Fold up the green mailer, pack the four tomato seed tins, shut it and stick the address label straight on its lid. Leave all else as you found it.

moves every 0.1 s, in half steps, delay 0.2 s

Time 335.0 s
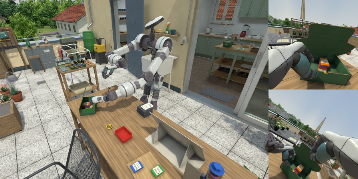C529 R423652588451580465435440454000t520550653i530565655m506563654e417634724 L395705549453573551585521548022t521471653i522413655m509446593e533658598

hold
hold
L500524506t500496500i500503500
L499546514t500495500i500504500
L499550516500500498500t500495500i500504500
L496532510t500496500i500504500
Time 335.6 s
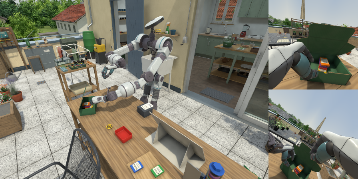C529 R423652588451580465435440454000t520550653i530565655m506563654e417634725 L395708549453573551585521548019t521469653i523414655m509446593e532659599

L496516506t500496500i500504500
L500516504i500504500
L502510502t500496500i500504500
Lt500496500i500504500
Lt500496500i500505500
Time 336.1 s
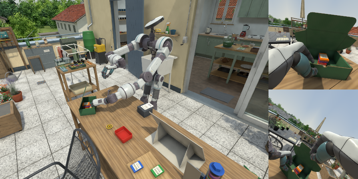C529 R423651588451580465435440454000t520550653i530565655m506563654e417634725 L394714552454573550585521548010t521463653i523420655m509446592e530659601

L500508500t500496500i501505500
Lt500496500i501505500
Lt500496500i501505500
Lt500501500i500505500
Li500505500
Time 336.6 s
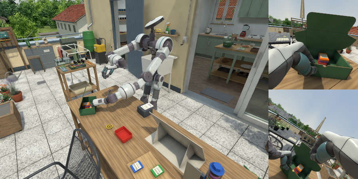C529 R423652588451580465435440454000t520550653i530565655m506563654e417634725 L394714552454573550585521548001t521458653i524428655m509446592e530659601

Li500505500
Lt500496499i500502499
Lt501489498i501507497m500500498
Lt501484496i502511495m500500496
Lt501482495i502513495
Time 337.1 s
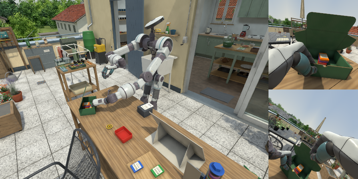C529 R423652588451580465435440454000t520550653i530565655m506563654e417634725 L394714552454573550585521548000t521457653i525435654m509446592e530660601

L508506504t501484495m500500496
L514504507502498502500m500500496e538526493
R500500498 L522504511i503514494m500500496
L531504517500498502500m500500496
L539504521500498502500t501487495m500500496
